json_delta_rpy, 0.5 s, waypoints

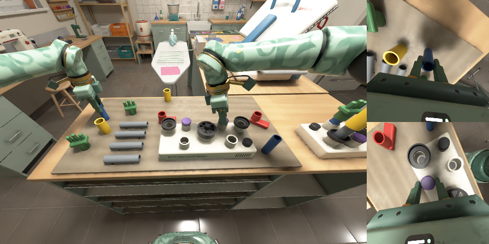R 481 -161 114, -8 -33 -94, -96 26 -1, 35. L 595 354 84, 0 1 -100, 97 26 0, 27. Base. Camera 163 -3 429, 69 -2 -72, -3 -100 0

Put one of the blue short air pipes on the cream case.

{"right": {"position": {"x": -0.2, "y": 0.2, "z": -12.9}, "rotation": {"roll": 0.3, "pitch": 0.4, "yaw": 0.1}, "grip": 0.23}, "left": {"position": {"x": 0.8, "y": 0.1, "z": -1.6}, "rotation": {"roll": -0.5, "pitch": 0.2, "yaw": 0.0}, "grip": 0.21}, "base": {"forward": -0.1, "left": 0.1, "turn_left": 0.0}}
